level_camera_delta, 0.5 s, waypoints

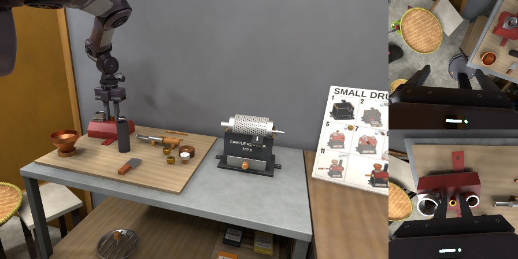R -326 352 1037, 0 100 -1, 97 0 -23, 28. L -665 87 898, 0 100 0, 100 0 -5, 110. Base. Camera 439, 1 36 93, 100 -2 0

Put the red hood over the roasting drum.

R500502501501499500472 L500500500 B500500500
